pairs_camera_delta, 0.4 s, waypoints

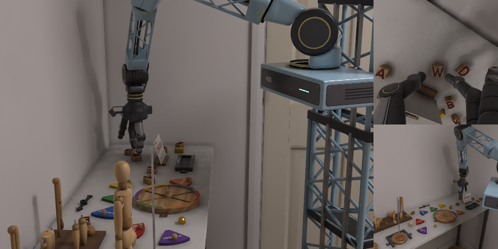R -195 80 2063, 0 97 24, -37 -23 90, 45, tips 0 -36 176, 30 121 160, 0 33 178, -30 121 160. Camera 647, -1 -97 -25

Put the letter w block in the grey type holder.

position x=-2 y=+29 z=+13 grip=+1 thumb thumb_x=+0 thumb_y=+0 thumb_z=+0 index index_x=+0 index_y=+4 index_z=-4 middle middle_x=+0 middle_y=+1 middle_z=+0 ring ring_x=+0 ring_y=+4 ring_z=-4
